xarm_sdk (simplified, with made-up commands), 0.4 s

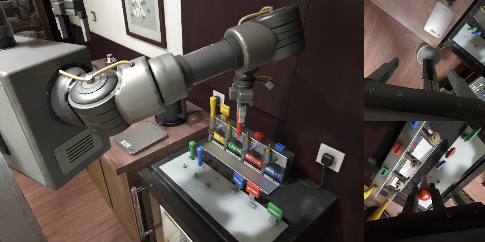R 546 -384 285, 0 1 -100, -87 -50 0, 25. L 383 185 559, 0 0 -100, 0 -100 0, 110. Base. Camera -229 -616 766, 72 45 -53, 50 -86 -4
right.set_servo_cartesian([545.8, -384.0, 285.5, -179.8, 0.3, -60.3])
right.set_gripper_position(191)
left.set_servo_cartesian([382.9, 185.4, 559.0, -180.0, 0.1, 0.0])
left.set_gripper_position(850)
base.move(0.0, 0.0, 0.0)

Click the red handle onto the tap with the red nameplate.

right.set_servo_cartesian([586.3, -406.3, 292.2, -179.9, 0.0, -60.2])
right.set_gripper_position(127)
left.set_servo_cartesian([383.6, 185.4, 559.3, -180.0, 0.0, 0.0])
